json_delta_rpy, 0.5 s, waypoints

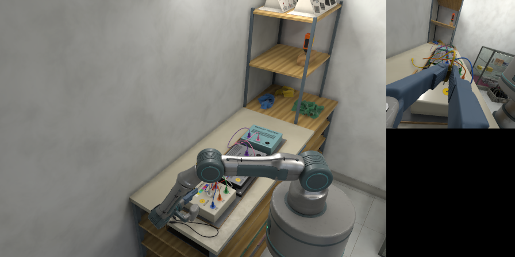R 544 -45 171, -38 -92 -8, -92 39 -3, 8. Base. Camera 174 1082 1325, 26 -79 -55, -95 -30 -2

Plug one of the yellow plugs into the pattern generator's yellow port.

{"arm": {"position": {"x": -33.3, "y": -17.9, "z": -51.7}, "rotation": {"roll": -0.2, "pitch": 3.3, "yaw": 1.8}, "grip": 0.07}, "base": {"forward": 0.1, "left": 0.2, "turn_left": 0.0}}
